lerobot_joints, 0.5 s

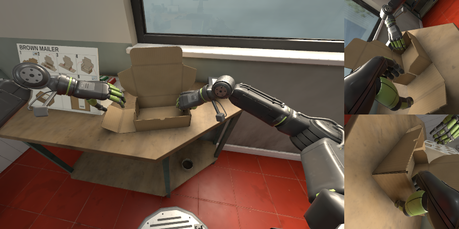R joints 70 45 -65 102 82 -56 -51, 542 -110 26, 54 2 -84, -4 100 0, 3, tips 15 36 124, 20 54 126, 3 54 125, -12 55 121, -28 54 110. L joints 70 58 -51 100 109 -67 -55, 497 194 105, 33 -19 -92, -5 98 -22, 60, tips 15 -9 125, 21 -84 125, 4 -85 125, -13 -85 121, -28 -87 109. Torso joints 228. Base. Head -5 44. Camera 101 -7 421, 72 -7 -69, -9 -100 0
{"right_j1.pos": 70.3, "right_j2.pos": 45.4, "right_j3.pos": -64.7, "right_j4.pos": 102.4, "right_j5.pos": 82.0, "right_j6.pos": -56.0, "right_j7.pos": -51.5, "right_grip.pos": 3, "right_thumb_x.pos": 14.5, "right_thumb_y.pos": 36.1, "right_thumb_z.pos": 124.4, "right_index_x.pos": 20.4, "right_index_y.pos": 53.8, "right_index_z.pos": 125.5, "right_middle_x.pos": 3.0, "right_middle_y.pos": 54.4, "right_middle_z.pos": 125.0, "right_ring_x.pos": -12.2, "right_ring_y.pos": 54.9, "right_ring_z.pos": 121.1, "right_little_x.pos": -28.2, "right_little_y.pos": 54.1, "right_little_z.pos": 109.6, "left_j1.pos": 69.7, "left_j2.pos": 58.1, "left_j3.pos": -50.6, "left_j4.pos": 100.1, "left_j5.pos": 109.4, "left_j6.pos": -67.5, "left_j7.pos": -54.8, "left_grip.pos": 63, "left_thumb_x.pos": 15.1, "left_thumb_y.pos": -9.5, "left_thumb_z.pos": 124.6, "left_index_x.pos": 21.2, "left_index_y.pos": -84.4, "left_index_z.pos": 125.2, "left_middle_x.pos": 4.0, "left_middle_y.pos": -84.7, "left_middle_z.pos": 125.2, "left_ring_x.pos": -12.8, "left_ring_y.pos": -84.8, "left_ring_z.pos": 121.4, "left_little_x.pos": -27.6, "left_little_y.pos": -86.9, "left_little_z.pos": 108.9, "t1.pos": 227.6, "forward.pos": 0.0, "left.pos": 0.0, "turn_left.pos": 0.0, "pan.pos": -5.2, "tilt.pos": 43.8}

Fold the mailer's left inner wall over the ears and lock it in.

{"right_j1.pos": 69.4, "right_j2.pos": 45.1, "right_j3.pos": -65.2, "right_j4.pos": 101.6, "right_j5.pos": 81.8, "right_j6.pos": -55.5, "right_j7.pos": -51.8, "right_grip.pos": 0, "right_thumb_x.pos": 20.3, "right_thumb_y.pos": 76.5, "right_thumb_z.pos": 101.9, "right_index_x.pos": 19.3, "right_index_y.pos": 31.3, "right_index_z.pos": 114.5, "right_middle_x.pos": 4.5, "right_middle_y.pos": 42.9, "right_middle_z.pos": 119.2, "right_ring_x.pos": -11.6, "right_ring_y.pos": 51.4, "right_ring_z.pos": 119.0, "right_little_x.pos": -27.0, "right_little_y.pos": 51.9, "right_little_z.pos": 108.5, "left_j1.pos": 66.6, "left_j2.pos": 59.9, "left_j3.pos": -48.4, "left_j4.pos": 90.7, "left_j5.pos": 117.7, "left_j6.pos": -74.2, "left_j7.pos": -62.7, "left_grip.pos": 63, "left_thumb_x.pos": 15.2, "left_thumb_y.pos": -9.6, "left_thumb_z.pos": 124.6, "left_index_x.pos": 20.8, "left_index_y.pos": -84.7, "left_index_z.pos": 124.8, "left_middle_x.pos": 4.1, "left_middle_y.pos": -84.7, "left_middle_z.pos": 125.1, "left_ring_x.pos": -12.7, "left_ring_y.pos": -84.2, "left_ring_z.pos": 121.3, "left_little_x.pos": -27.1, "left_little_y.pos": -86.2, "left_little_z.pos": 109.4, "t1.pos": 227.3, "forward.pos": 0.0, "left.pos": 0.0, "turn_left.pos": 0.0, "pan.pos": -5.2, "tilt.pos": 43.8}
